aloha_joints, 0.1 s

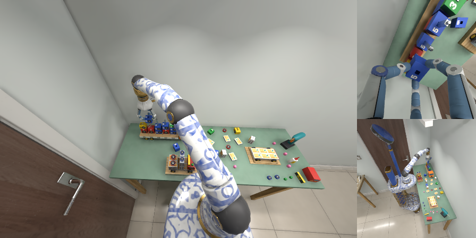R joints -32 55 16 49 -12 79 -137, 534 387 218, -3 0 -100, -100 -3 3, 39, tips 0 -22 144, 27 14 145, -27 13 146. Torso joints 579. Base. Camera 18 156 800, 66 4 -75, 6 -100 0
[-0.565, 0.959, 0.273, 0.849, -0.206, 1.380, -2.398, 0.28, 0.000, -0.022, 0.144, 0.027, 0.014, 0.145, -0.027, 0.013, 0.146, 0.579, 0.000, 0.000, 0.000]

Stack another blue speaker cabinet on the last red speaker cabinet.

[-0.565, 0.962, 0.272, 0.850, -0.207, 1.376, -2.397, 0.17, 0.000, -0.019, 0.142, 0.010, 0.010, 0.139, -0.009, 0.010, 0.140, 0.579, 0.000, 0.000, 0.000]
